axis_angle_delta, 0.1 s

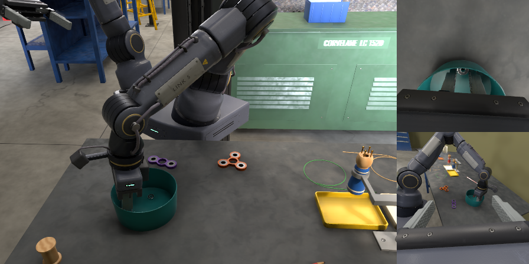R 390 -49 333, -15 95 -29, 94 22 26, 110. L 492 328 19, 12 -6 -99, -48 -88 0, 23. Camera 754 791 527, -62 -57 -53, -67 75 -3

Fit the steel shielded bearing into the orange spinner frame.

right position: 0.0 0.0 0.0; rotation: 0.39 -0.92 -0.04 0.1
left position: 0.0 0.0 0.0; rotation: -0.41 0.91 0.00 0.1; gripper: 1.9
